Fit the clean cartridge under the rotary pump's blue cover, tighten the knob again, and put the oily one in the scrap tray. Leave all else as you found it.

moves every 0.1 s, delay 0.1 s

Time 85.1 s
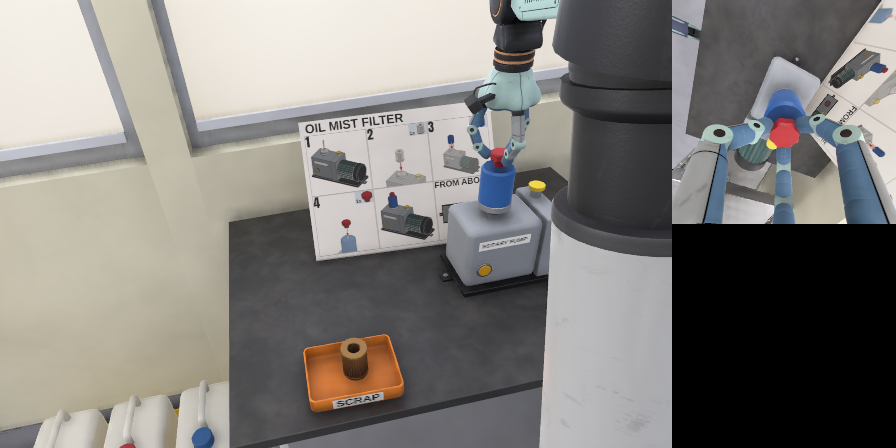C534 R567599441501600500499500600029t500477646i521512646m481510646e569524355

R498501500500555501500
R499501500501556501500
R499501500501556501500i475484485m526487485
R498501501500556500500
R499501501500555500500
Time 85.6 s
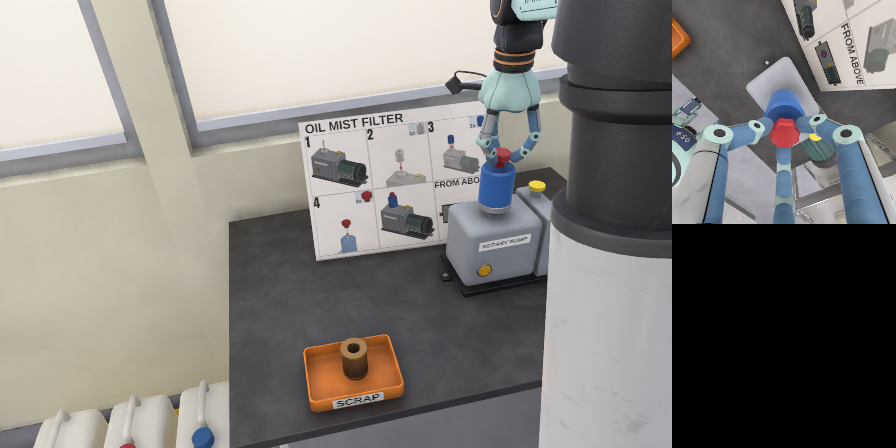C534 R567599441500600500586500551029t500478646i521512646m481511646e569524354

R499501501500556501500
R499501501500555501500
R499501501500556500500
R499501501500556500500
R499501501500556500500
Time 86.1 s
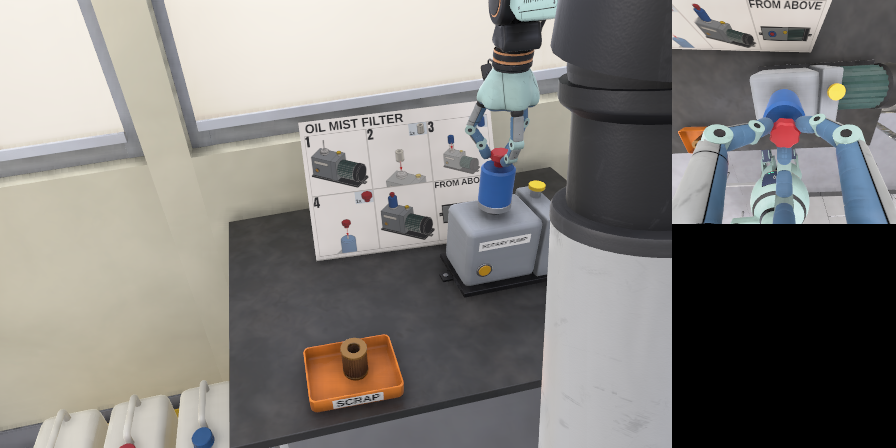C534 R566599441500600500587500451029t500478645i521512646m482511646e569524355

R499501501500555500500
R500501501501552500500
R500501501501533500500
R500501500500512500500
hold
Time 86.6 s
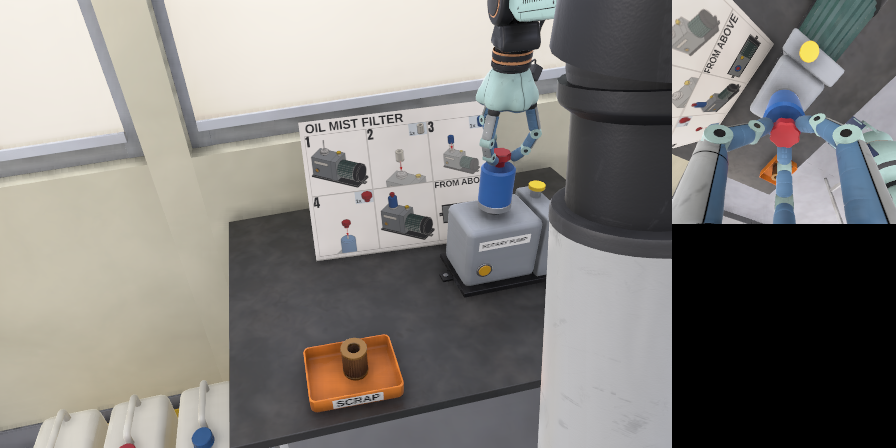C534 R566599441501600501524500403029t500478646i521511646m482511646e568524354

Rm524486485
Rt500515494i480489490m519489490
Rt500505498i493496497m507496497
Rt500499500i501500500m499501500
Rt500497500i502501500m497502500
Rt500495500i504502500m496503500
Rt500490500i507505500m490506500
Rt500492500m491505500
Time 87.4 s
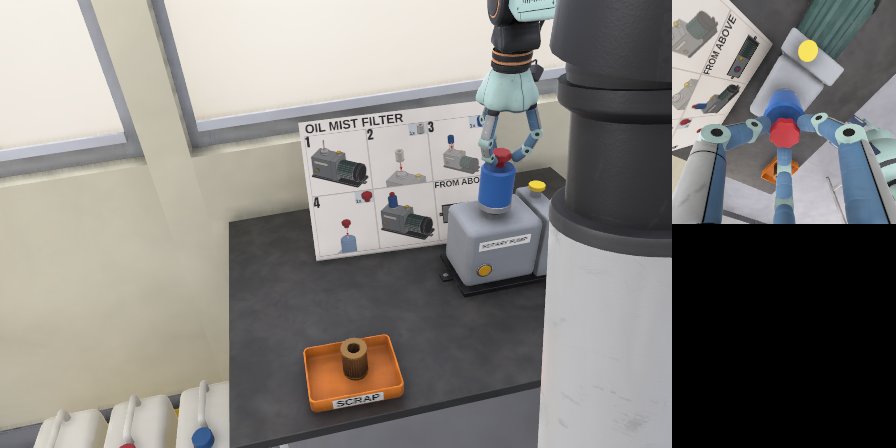C534 R566599441501600500524500403036t500474646i524513646m479513646e568524355

Ri503503500m494503500
R500500500500496500500
R500500500500477500500
R500500500500456500500
R500500500500446500500
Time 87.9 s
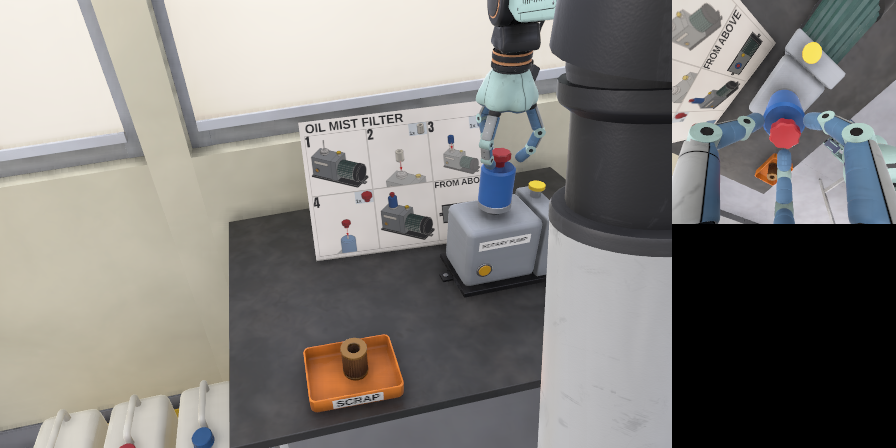C534 R566599441500600500538500408051t500466646i529517646m471517646e569524355

R500500500500445500500
R500499500500446499500
R500499500500445499500
R500500500500444500500
R500500500499445500500
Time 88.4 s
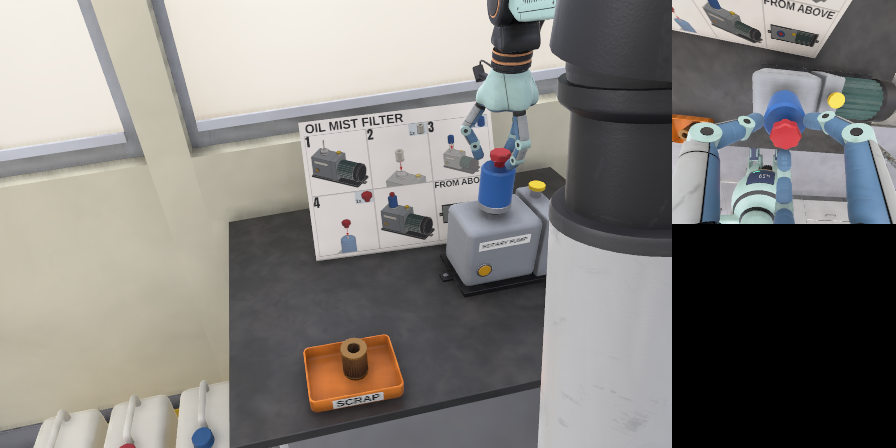C534 R566599441501600501599499486051t500466646i529517646m471517646e568524354

R500500500499445500500
R500500501500445500500
R501499501500446500500
R501499500500446500500
R500500500500445500500
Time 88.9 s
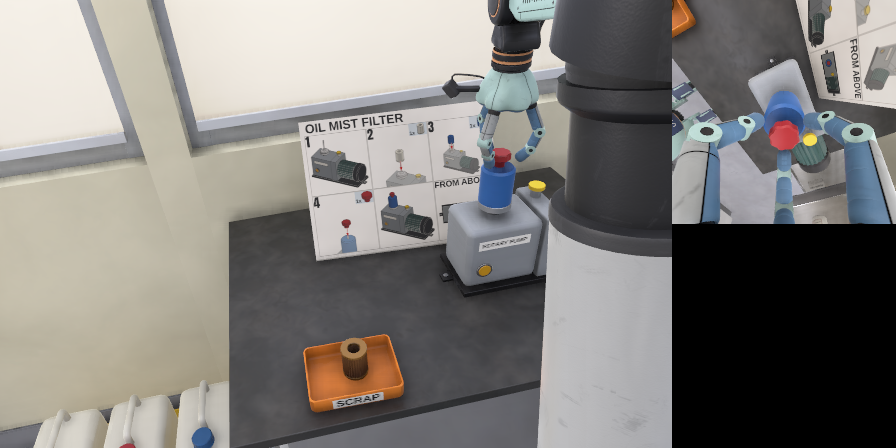C534 R566599441500600500562500579051t500466646i529517646m471517646e569524355

R500500500500445500500
R500500500500445500500
R500500500500445500500
R500499500500445499500
R500499500500444499500
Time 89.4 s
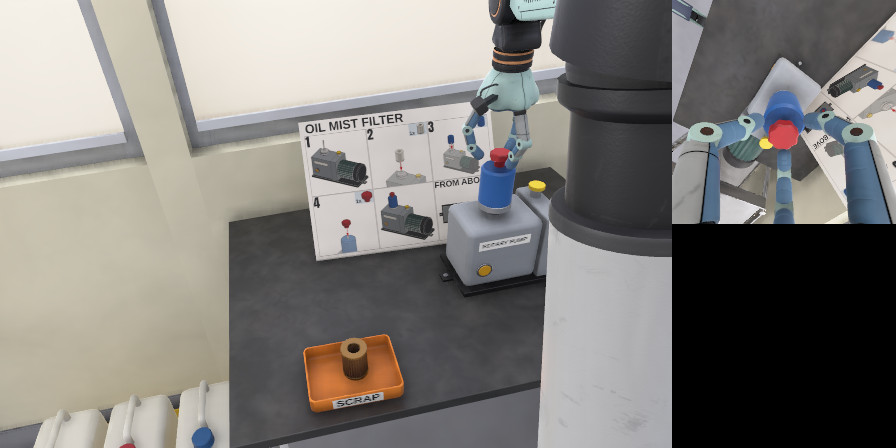C534 R566599441500600500464500593051t500466646i529517646m471517646e569524355

R500500500500445500500
R500500500500445500500
R500500500500445500500
R500500500500445500500
R500500500500444500500
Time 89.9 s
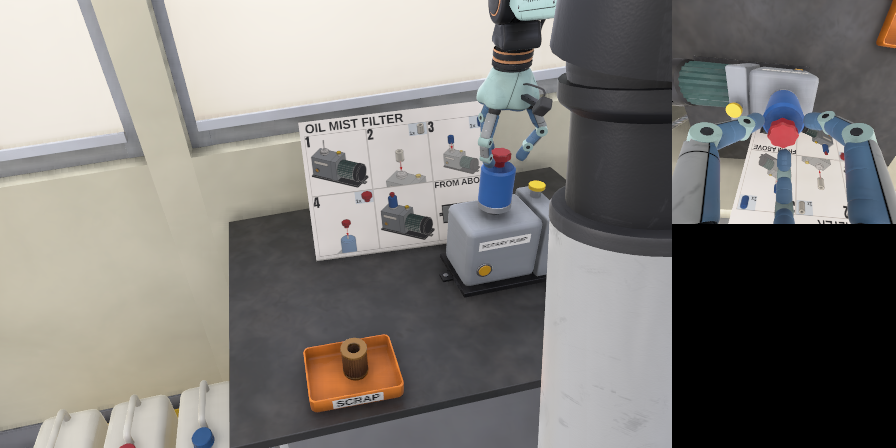C534 R566599441500600500401500515051t500466646i529517646m471517646e569524355

R500499500500445500500
R500499500500446500500
R500500500500448500500
R500500500501469500500
R500500500501489500500
